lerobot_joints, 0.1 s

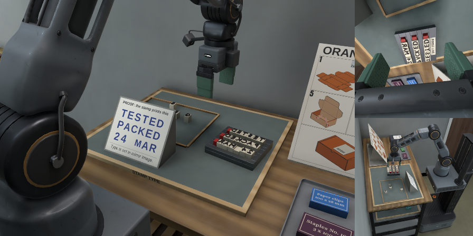R joints 8 25 96 0 59 87, 526 -63 174, 0 1 -100, 100 -9 0, 94. Torso joints 513. Base. Camera -141 -353 469, 75 45 -47, 52 -86 0
{"j1.pos": 7.9, "j2.pos": 24.8, "j3.pos": 96.5, "j4.pos": 0.4, "j5.pos": 58.8, "j6.pos": 87.3, "grip.pos": 100, "t1.pos": 513.2, "forward.pos": 0.0, "left.pos": 0.0, "turn_left.pos": 0.0}

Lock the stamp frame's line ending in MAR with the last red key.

{"done": true}
